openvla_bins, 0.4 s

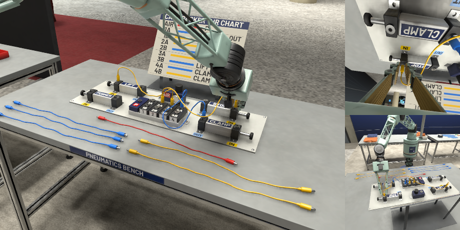R 244 -43 1083, 27 30 91, -91 -23 35, 21. Camera 567, 3 -87 -49

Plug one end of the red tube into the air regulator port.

122 122 108 128 128 128 31
